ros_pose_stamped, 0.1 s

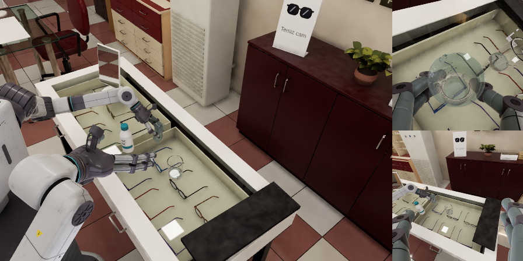R 519 -1 596, 30 84 -45, 94 -35 -3, 126, tips 0 -75 146, 12 74 147, -12 74 147. L 441 586 105, 63 -15 -76, 6 -97 24, 37, tips 0 26 145, 12 -25 146, -12 -31 146. Camera 747 -497 1130, -8 74 -67, 99 13 2
right_pose: {position: {x: 0.5190, y: -0.0011, z: 0.5962}, orientation: {x: -0.705, y: -0.480, z: -0.421, w: 0.310}}
right_gripper: {position: 0.1261}
right_thumb: {thumb_x: 0.0000, thumb_y: -0.0749, thumb_z: 0.1456}
right_index: {index_x: 0.0115, index_y: 0.0736, index_z: 0.1467}
right_middle: {middle_x: -0.0115, middle_y: 0.0736, middle_z: 0.1467}
left_pose: {position: {x: 0.4406, y: 0.5857, z: 0.1048}, orientation: {x: 0.936, y: 0.067, z: 0.329, w: 0.104}}
left_gripper: {position: 0.0366}
left_thumb: {thumb_x: 0.0000, thumb_y: 0.0256, thumb_z: 0.1449}
left_index: {index_x: 0.0115, index_y: -0.0248, index_z: 0.1460}
left_middle: {middle_x: -0.0115, middle_y: -0.0314, middle_z: 0.1461}

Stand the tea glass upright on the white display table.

right_pose: {position: {x: 0.5190, y: -0.0013, z: 0.5962}, orientation: {x: -0.705, y: -0.480, z: -0.421, w: 0.310}}
left_pose: {position: {x: 0.4220, y: 0.6021, z: 0.0943}, orientation: {x: 0.930, y: -0.009, z: 0.358, w: 0.085}}
left_gripper: {position: 0.0221}
left_thumb: {thumb_x: 0.0000, thumb_y: 0.0084, thumb_z: 0.1393}
left_index: {index_x: 0.0115, index_y: -0.0114, index_z: 0.1423}
left_middle: {middle_x: -0.0115, middle_y: -0.0176, middle_z: 0.1433}
